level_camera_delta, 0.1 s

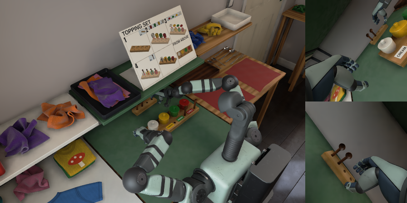R 7 1073 1155, -27 94 21, -74 -34 57, 41, tips 13 12 104, 18 66 105, 3 67 105, -11 67 102. L -63 1031 819, -15 97 20, 59 25 -77, 45, tips 13 -11 105, 18 -68 105, 3 -68 105, -10 -69 102. Base. Camera 1165, -1 69 73, 100 1 0

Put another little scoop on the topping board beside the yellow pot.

R470513517500500500501t500500500i500500500r500500500 L500500500500500500499t500501500i500500500m500499500r500500500 B500500500
